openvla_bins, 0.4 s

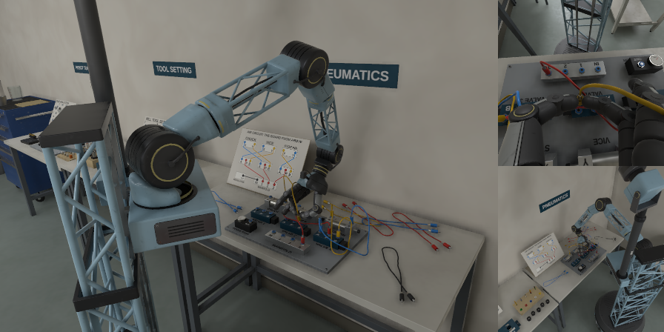R 190 189 1415, -46 88 -12, -65 -23 73, 4, tips 0 -16 159, 30 92 177, 0 11 161, -30 92 177. Camera 795, -6 -93 -37

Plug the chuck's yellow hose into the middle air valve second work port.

136 130 134 128 128 128 0 128 128 128 128 129 127 128 128 128 128 129 127
